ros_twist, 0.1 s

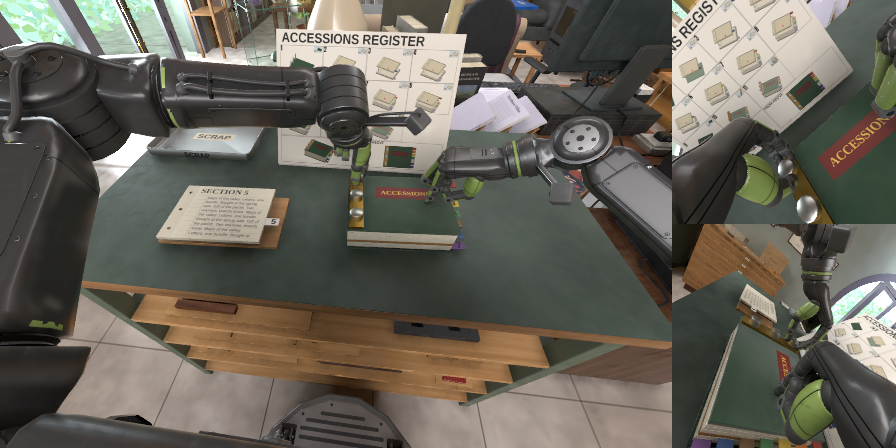R 497 -130 69, 7 35 -93, 19 92 35, 0, tips 21 44 80, 17 49 125, 6 44 75, -10 40 66, -20 34 61. L 537 17 82, -1 -1 -100, -100 9 1, 16, tips 16 -32 124, 24 -62 126, 6 -65 125, -10 -42 57, -22 -42 51. Base. Head 7 49. Camera 98 8 429, 65 8 -75, 12 -99 0

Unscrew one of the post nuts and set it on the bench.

right_twist: {linear: {x: 0.000, y: -0.003, z: -0.001}, angular: {x: 0.00, y: 0.00, z: 0.00}}
right_gripper: {position: 0.000}
right_thumb: {thumb_x: 0.000, thumb_y: 0.000, thumb_z: 0.000}
right_index: {index_x: 0.000, index_y: 0.000, index_z: 0.000}
right_middle: {middle_x: 0.000, middle_y: 0.000, middle_z: 0.000}
right_ring: {ring_x: 0.000, ring_y: 0.000, ring_z: 0.000}
right_little: {little_x: 0.000, little_y: 0.000, little_z: 0.000}
left_twist: {linear: {x: 0.002, y: -0.004, z: 0.001}, angular: {x: 0.00, y: -0.01, z: 2.09}}
left_gripper: {position: 0.001}
left_thumb: {thumb_x: 0.000, thumb_y: 0.000, thumb_z: 0.000}
left_index: {index_x: 0.000, index_y: 0.000, index_z: 0.000}
left_middle: {middle_x: 0.000, middle_y: 0.000, middle_z: 0.000}
left_ring: {ring_x: 0.000, ring_y: 0.000, ring_z: 0.000}
left_little: {little_x: 0.000, little_y: 0.000, little_z: 0.000}
cmd_vel: {linear: {x: 0.000, y: 0.000}, angular: {z: 0.00}}
head: {pan: 0.00, tilt: 0.00}
